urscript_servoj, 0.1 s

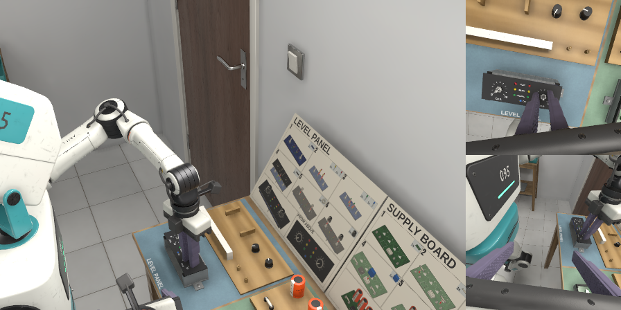R joints 32 48 6 139 -60 96 -17, 264 -127 179, -4 79 -61, 100 5 0, 128. L joints 109 24 -101 99 -74 84 96, 435 69 62, 0 0 -100, 40 -92 0, 18. Torso joints 253. Camera 242 -866 1056, 26 77 -58, 94 -33 -2
servoj([0.5507, 0.8426, 0.0999, 2.4187, -1.0475, 1.6729, -0.3031]) # right
rq_move(0) # right
servoj([1.8959, 0.4184, -1.7713, 1.7305, -1.2864, 1.4606, 1.6801]) # left
rq_move(219) # left
set_torso([0.253])

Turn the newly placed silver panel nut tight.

servoj([1.9313, 0.4112, -1.8146, 1.7314, -1.2583, 1.4280, 2.1769]) # left
